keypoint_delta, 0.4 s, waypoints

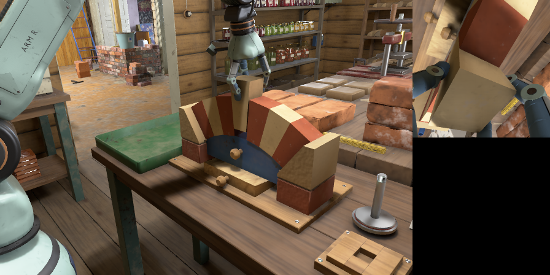R 112 200 843, 15 98 12, 73 -19 66, 48, tips 0 -50 147, 16 17 149, -17 16 150. Base. Camera 454, -2 37 93, 100 4 0

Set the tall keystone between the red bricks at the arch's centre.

R499518501510497510488503490t500529493i491486495m508484495 B500500500
